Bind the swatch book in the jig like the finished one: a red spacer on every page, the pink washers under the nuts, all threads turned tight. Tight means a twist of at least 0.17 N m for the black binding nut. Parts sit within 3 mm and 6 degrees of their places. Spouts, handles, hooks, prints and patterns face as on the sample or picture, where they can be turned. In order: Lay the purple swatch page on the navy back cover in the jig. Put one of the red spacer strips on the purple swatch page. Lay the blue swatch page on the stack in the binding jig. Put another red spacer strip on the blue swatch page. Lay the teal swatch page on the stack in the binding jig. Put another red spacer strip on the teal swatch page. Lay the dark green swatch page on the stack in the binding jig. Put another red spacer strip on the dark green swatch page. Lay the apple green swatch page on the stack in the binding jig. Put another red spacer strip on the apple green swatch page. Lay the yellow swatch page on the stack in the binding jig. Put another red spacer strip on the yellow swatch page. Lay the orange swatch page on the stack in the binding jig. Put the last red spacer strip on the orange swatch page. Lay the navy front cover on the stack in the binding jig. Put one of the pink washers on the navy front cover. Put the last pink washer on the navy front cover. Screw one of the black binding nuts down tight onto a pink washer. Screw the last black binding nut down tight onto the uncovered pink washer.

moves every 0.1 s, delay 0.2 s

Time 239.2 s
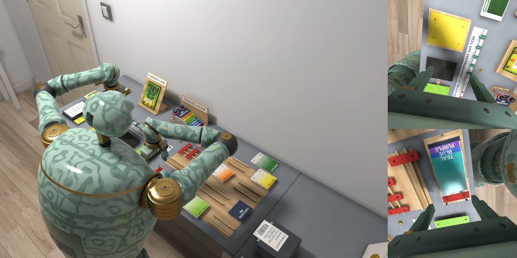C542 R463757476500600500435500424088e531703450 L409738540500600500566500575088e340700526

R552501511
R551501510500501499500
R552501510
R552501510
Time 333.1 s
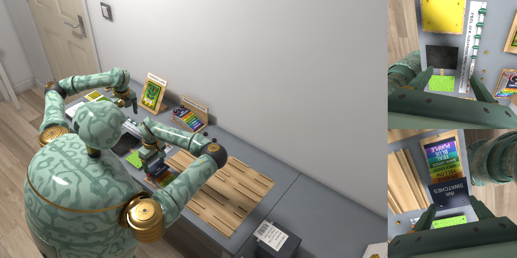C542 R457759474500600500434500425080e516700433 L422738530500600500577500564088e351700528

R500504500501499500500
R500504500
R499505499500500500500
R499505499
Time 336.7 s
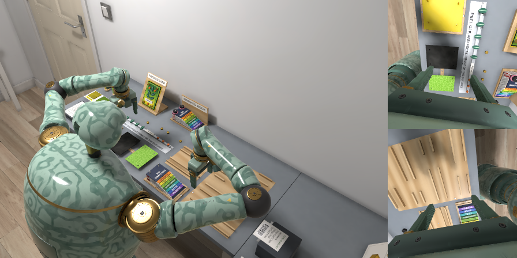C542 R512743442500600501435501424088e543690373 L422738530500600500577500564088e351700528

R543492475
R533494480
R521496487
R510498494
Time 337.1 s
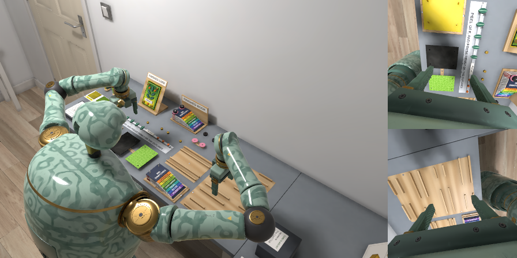C542 R532738430500600501435501424088e541690358 L422738530500600500577500564088e351700528

R504499498
hold
hold
hold
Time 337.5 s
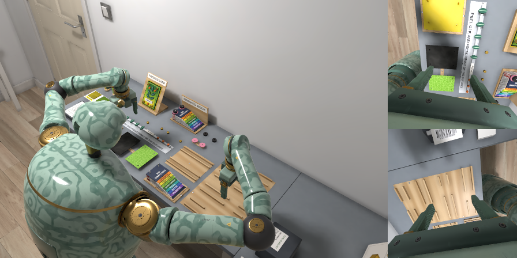C542 R535738429500600501435501424088e541690356 L422738530500600500577500564088e351700528

B499503495
B498508485
B497515474
B496521464
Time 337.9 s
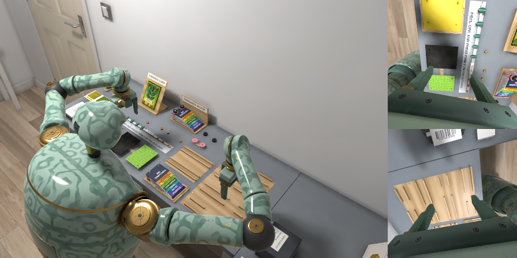C542 R534738426500600501432500426088e539690355 L424738531500600500579500561088e352700529

B495526455
R499499500 B495531446
B494535438
B493539431
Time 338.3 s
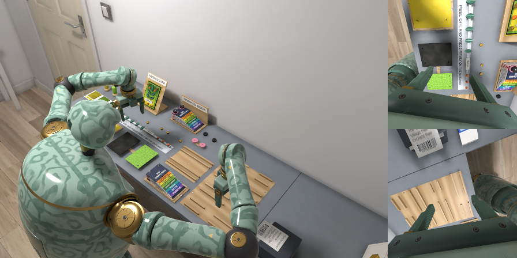C542 R528738415500600501424501435088e523690343 L432738533500600500586500552088e361700541

B493541427
B493544424
B493545421
B493545420
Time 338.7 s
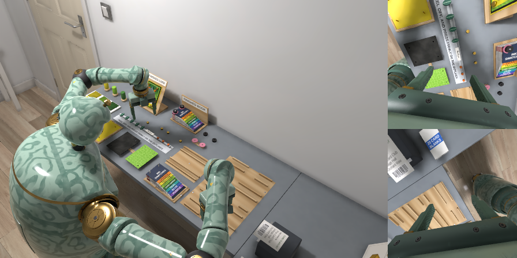C542 R515738398500600501412501453088e495690328 L446738533500600500595500532088e379700556

B493546420
B493545423
B493542426
B494539431
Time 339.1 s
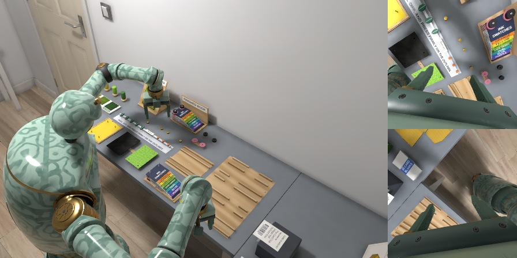C542 R494738381501600500402501478088e461690320 L463738530500600500600500506088e402700569

B494535439
B495530446
B495525455
B496521464
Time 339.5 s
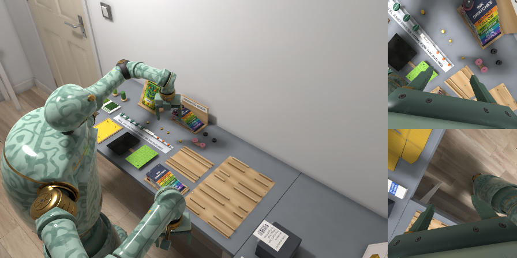C542 R480738374501600500400501494088e433690319 L474738525500600500599500489088e422700574

B497515474
B498509484
hold
hold
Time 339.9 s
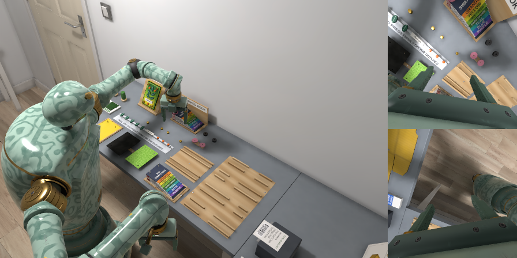C542 R472738371501600500400501503088e420690320 L479738523500600500598500481088e431700575

hold
hold
L502502501500496500496
L506504502500491500487
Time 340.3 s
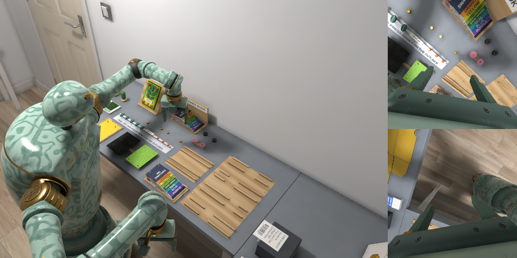C542 R472738370501600500400501502088e420690320 L479738522500600500598500481088e432700575

L512508503500483500500
L517512504500477500489
L520514505500473500500
L521515505500471499489
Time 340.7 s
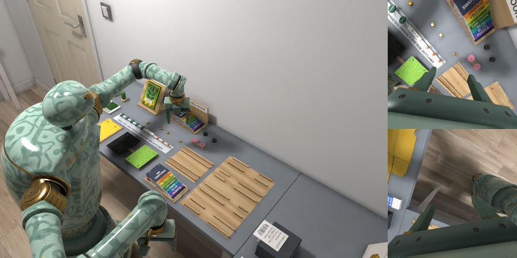C542 R472738370501600500400501502088e420690320 L484742524500600500600500504064e433700574

L522516505500471499500
L522516505500471499490
L521518505500471499500
L520522505500473499495
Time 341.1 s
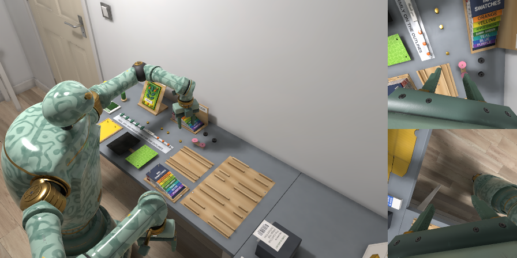C542 R472738371501600500400501502088e420690320 L494750526500600500586500551043e437702572

L516529504500478500500
L511532503500485500500
L505527502500493499500
L501518500
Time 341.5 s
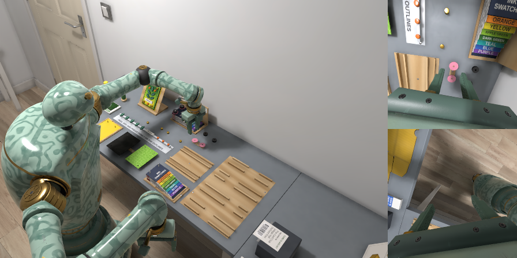C542 R472738371501600500400501502088e420690320 L501762528499600500568501574038e441707569

L499509499
hold
hold
hold
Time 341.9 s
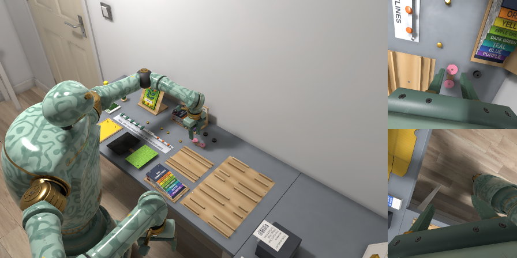C542 R472738370501600500400501502088e420690320 L501766528500600500568500574038e441709569

hold
L500504500
L500509500
L500513500
L500514500
L500512500
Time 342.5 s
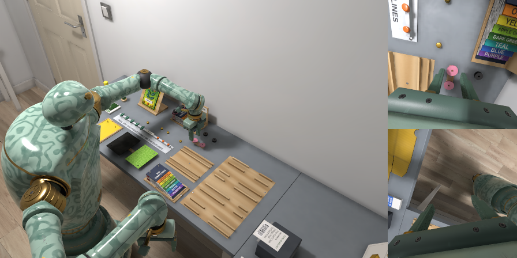C542 R472738371501600500400501502088e420690320 L501770528500600500568500574038e441711568

L500508500
L499504500
hold
hold
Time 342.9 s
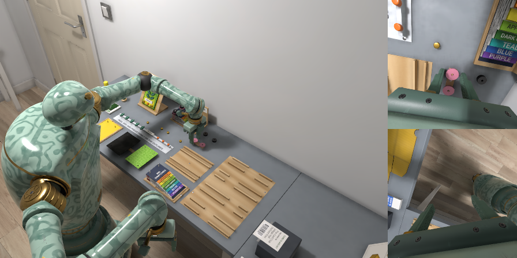C542 R472738371501600500400501502088e420690320 L501773527500600500568500574038e441713568

L500499500500500500485
hold
hold
hold
hold
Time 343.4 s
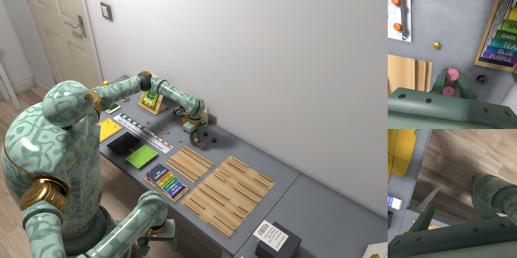C542 R472738371501600500400501502088e420690320 L501773527500600500568500574029e441713568

hold
L499493500
L499484500
L499471500
L497462497
L490465485
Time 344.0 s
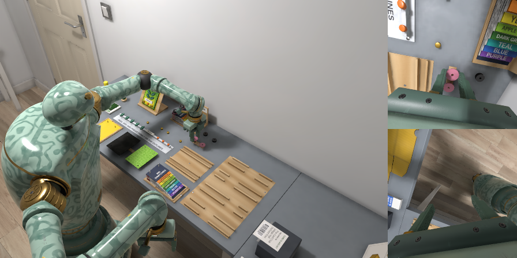C542 R472738371501600500400501502088e420690320 L501767528500600500568500574029e441710569

L482475473
L477487464
L474496459
L473501458
